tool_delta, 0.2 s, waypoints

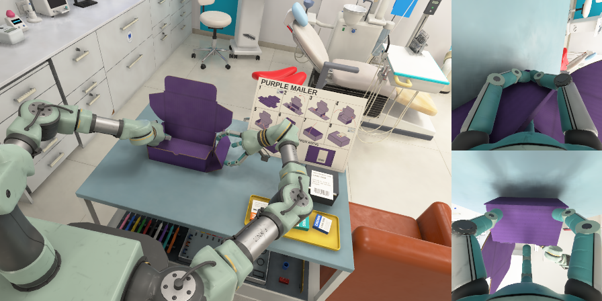R 69 721 765, -74 62 27, -56 -34 -75, 91, tips 0 -53 147, 47 28 147, -46 26 146. L -205 779 883, 11 67 74, -27 -69 67, 5, tips 0 12 144, 5 2 139, -13 -5 143. Base. Camera 809, 6 69 72, 100 -9 0

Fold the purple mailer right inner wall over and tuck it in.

R518489503498494501499t500500500i500499500m500500500 L506489512498498502507t500479486i480506485m527513480 B500500500
